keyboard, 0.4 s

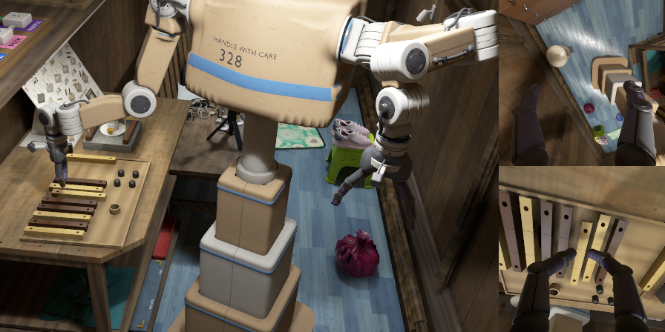R -507 1033 1337, 0 100 0, -12 0 99, 16, tips 0 -17 146, 0 16 146. L 289 646 794, 0 100 0, -91 0 41, 126, tips 0 75 146, 0 -74 147. Base. Camera 1113, 4 57 82, 100 -7 0

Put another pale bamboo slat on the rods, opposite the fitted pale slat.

R> d6 f7 s3 e8
